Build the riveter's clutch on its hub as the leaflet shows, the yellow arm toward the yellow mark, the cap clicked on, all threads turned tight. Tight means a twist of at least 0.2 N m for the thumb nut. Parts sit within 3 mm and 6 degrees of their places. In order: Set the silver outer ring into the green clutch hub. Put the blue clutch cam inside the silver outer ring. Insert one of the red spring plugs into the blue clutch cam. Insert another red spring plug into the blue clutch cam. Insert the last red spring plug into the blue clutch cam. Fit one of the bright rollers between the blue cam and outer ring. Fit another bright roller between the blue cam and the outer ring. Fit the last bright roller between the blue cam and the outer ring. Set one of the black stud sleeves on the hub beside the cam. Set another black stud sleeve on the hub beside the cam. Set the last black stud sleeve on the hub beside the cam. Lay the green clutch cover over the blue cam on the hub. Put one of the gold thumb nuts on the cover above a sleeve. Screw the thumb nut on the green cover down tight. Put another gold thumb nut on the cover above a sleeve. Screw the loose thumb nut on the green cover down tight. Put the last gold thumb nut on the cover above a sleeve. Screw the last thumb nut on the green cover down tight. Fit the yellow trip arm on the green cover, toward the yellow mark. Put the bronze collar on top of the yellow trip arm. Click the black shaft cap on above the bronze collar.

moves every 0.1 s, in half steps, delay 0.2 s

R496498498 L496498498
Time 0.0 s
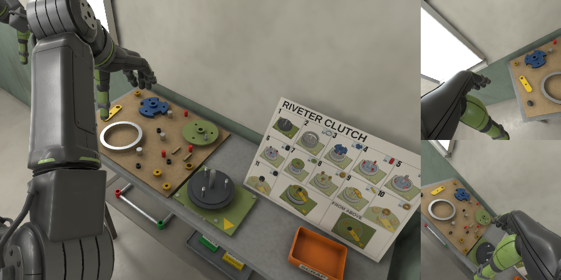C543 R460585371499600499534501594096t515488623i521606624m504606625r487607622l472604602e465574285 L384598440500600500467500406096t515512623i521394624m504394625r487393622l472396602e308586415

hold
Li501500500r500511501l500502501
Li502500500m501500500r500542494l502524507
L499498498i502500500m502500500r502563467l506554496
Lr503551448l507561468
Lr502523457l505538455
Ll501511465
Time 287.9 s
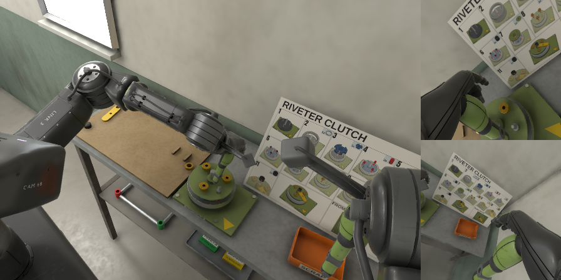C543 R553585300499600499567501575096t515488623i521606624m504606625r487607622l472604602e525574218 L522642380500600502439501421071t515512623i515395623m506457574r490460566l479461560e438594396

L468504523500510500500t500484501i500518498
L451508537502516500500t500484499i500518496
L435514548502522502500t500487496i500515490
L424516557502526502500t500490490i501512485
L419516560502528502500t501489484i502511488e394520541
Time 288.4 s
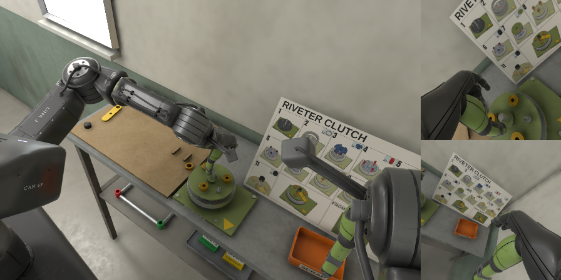C543 R553585300499600499567501575096t515488623i521606624m504606625r487607622l472604602e525574218 L512644387500600503430502429044t515495622i515415619m506457574r490460566l479461560e426596403

L415516561503528504500t501490487i501503494e389524534
L415516563503528504500t500493492i500502499e386526524
L417518562502528502500i500502500
L415516563502528502500i500501499
L415516563503528504500t500496499i500503499m500500499r500500499l500500499
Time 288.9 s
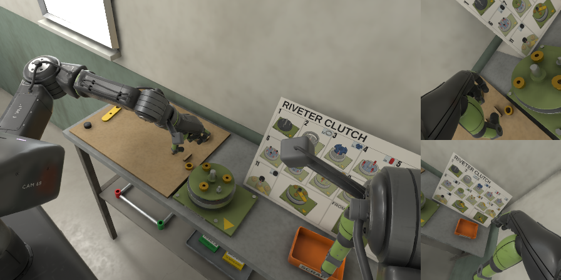C543 R553585300499600499567501575096t515488623i521606624m504606625r487607622l472604602e525574218 L489650405499600506413502450026t516482607i516425608m506457574r490460566l479461560e395603412

L417518562503528504500t501498500i500501500m500499500r499500500l500499500
L417518562502528502500i500503500r500500499l500500499
L417518562502530502500t501496499i501505499m500500497r500500497l500500498
L417516564504530501500t500501500i500499500m500500501r501500500l500500501e423520473
L417518564504528501500t500501500m500500501r500500501l500500501
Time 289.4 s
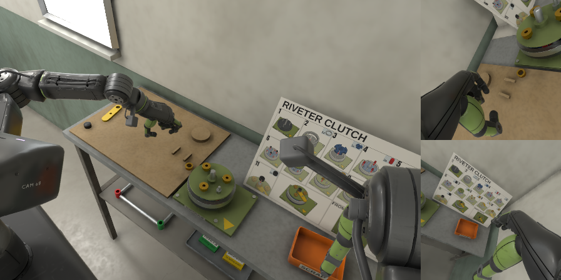C543 R553585301499600499567501575096t515488623i521606624m504606625r487607622l472604602e525574218 L464656424499600509402501479020t517478606i517430607m506456572r490460564l479461558e368613408

L417516562504528501500m500500502
L415518563504530501500
L417518562504530501500
L417518562504528501500
L417518562504528501500
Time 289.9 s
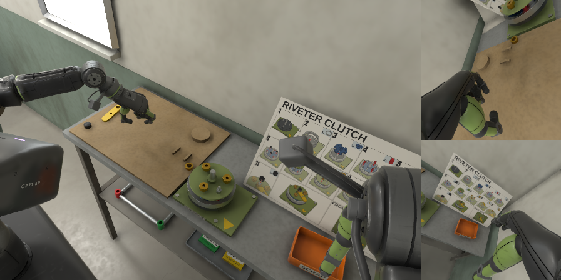C543 R553584301499600499567501575096t515488623i521606624m504606625r487607622l472604602e525574218 L443660440502599513400502503023t517480606i517426607m506456574r490460566l478461560e354618401

L417518562504530501500
L419518562504530501500
L421518561504528501500
L433514551504524501500e519498510
L451510539502518502500e521496512
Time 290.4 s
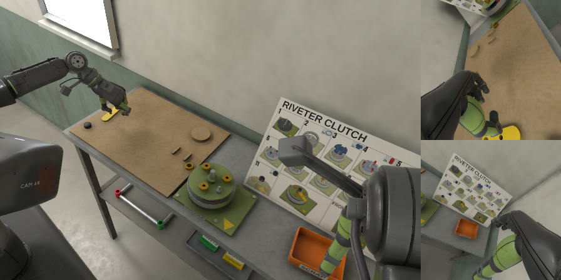C543 R553584301499600499567501575096t515488623i521606624m504606625r487607622l472604602e525574218 L420666457506599515405501530023t517480606i517426607m506456574r490460566l478461560e353621401

L470504525502512502500e516498507
L484502512e509498504
L495500503500502502500
hold
L502498498
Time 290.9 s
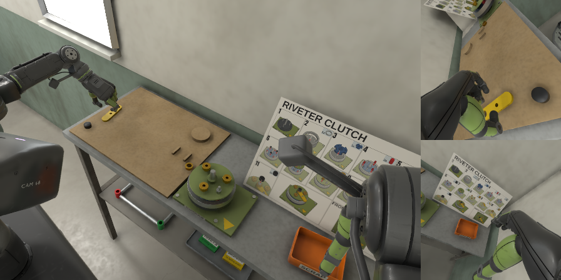C543 R553584301499600499567501575096t515488623i521606624m504606625r487607622l472604602e525574218 L412667463507599515408501539023t517480606i517426607m506456574r490460566l478461560e356620403

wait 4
L502496500
hold
hold
L502498498
hold
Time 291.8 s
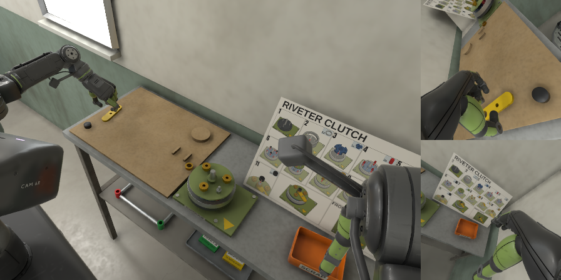C543 R553584301499600499567501575096t515488623i521606624m504606625r487607622l472604602e525574218 L413667463507599516408500539023t517480606i517426607m506456574r490460566l478461560e356620403

L502502500
L503510504
L505520505
L508528507502500500500
L507532505
L504532501
L502524500
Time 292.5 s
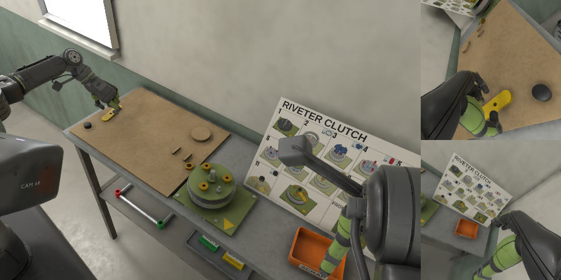C543 R553584301499600499567501575096t515488623i521606624m504606625r487607622l472604602e525574218 L414673465507598516408500539023t517480606i517426607m506456574r490460566l478461560e358621404

L500512500
L500506498i500500501
hold
hold
hold
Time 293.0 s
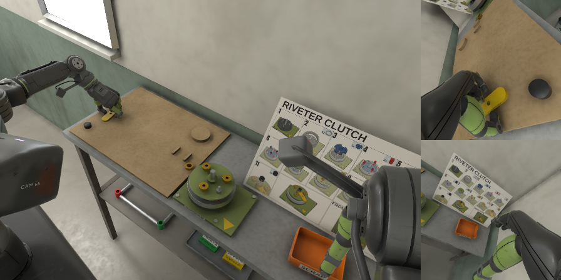C543 R553584300499600499567501575096t515488623i521606624m504606625r487607622l472604602e525574218 L414677465508598516408501539023t517480606i517427606m506456574r490460566l478461560e359622404

L496502499t500495500i500504501
L494500499
hold
Lt500498500i500504501
Li500504501
Lt500503500i501504501
Li501505500
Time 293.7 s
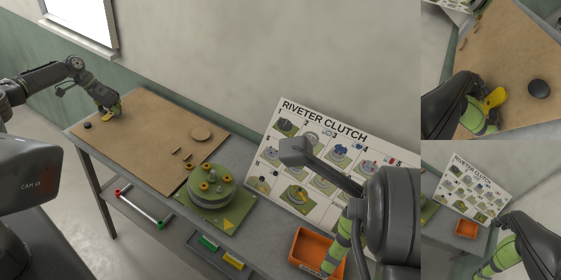C543 R553584301499600499567501575096t515488623i521606624m504606625r487607622l472604602e525574218 L414677465508598516408501539015t517474606i517433607m506456574r490460566l478461560e358622404

hold
Lt500497499i500502499
Lt501492498i501504498m500500497r500500498l501500498
Lt501488496i501508496r500500497
L498498498t501489497i501509496m500500497l501500497
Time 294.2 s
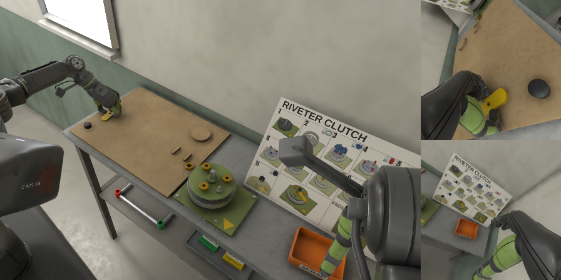C543 R553584301499600499567501575096t515488623i521606624m504606625r487607622l472604602e525574218 L414677465507598516408500539014t517475606i518436607m506456574r490460565l479461559e358622404

L500488498t501489497i502511496m500500497r500500497
L504474497500498500500t501491497i502510496m500500497r500500497l501500497
L517466484500494500500t500493497i502509496m500500497r500500497
L534464466500490500500t499496498i500506497m500500497r500500497l500500498
L553468448500486500500t499495498i500507497m500500497r500499497l500500498
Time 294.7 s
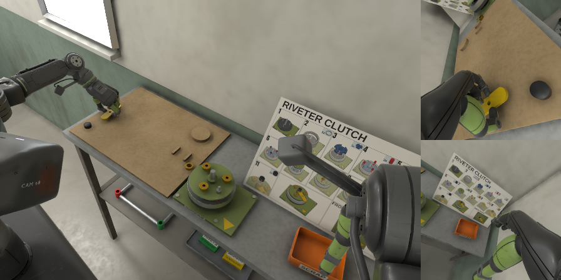C543 R553584301499600499567501575096t515488623i521606624m504606625r487607622l472604602e525574218 L416672463506598516407500536012t518473607i518435608m506456568r490460560l479461555e357621403

L568474437500484500500t500494497i501508496m500500497l500500498
L575476431500484498500t500493496i502509495m500500497r500499498l500499498
L575476429498484498500t500492496i502511495
L573476430498484498500t500490495i502512494m500499498r499499499e502488498
L574476431498484498500r499499499l500499499
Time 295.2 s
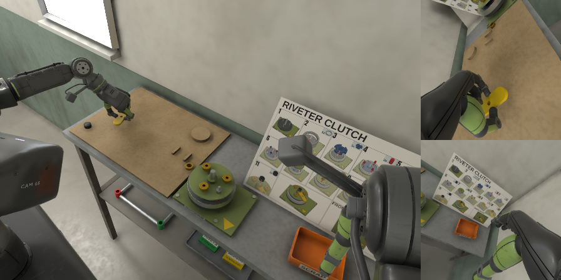C543 R553584301499600499567501575096t515488623i521606624m504606625r487607622l472604602e525574218 L433666447504599516403500523012t518473607i518435608m506456564r491459557l479460552e352620400

L573476430498482500500
L573478430500482500500r500499499l500499499
L574476431500484498500
L574476431498484498500
L573478430498482498500e550474522
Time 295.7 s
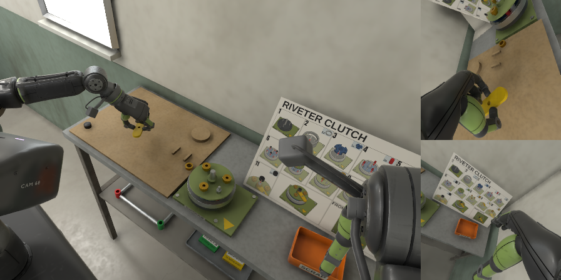C543 R553584301499600499567501575096t515488623i521606624m504606625r487607622l472604602e525574218 L453661428502599516400500507013t518473607i517435608m506455563r490458556l478459551e357617403

L573478430498482498500
L574476431498484498500
L572478432498484500500
L571478430500484500500
L573478430500482498500
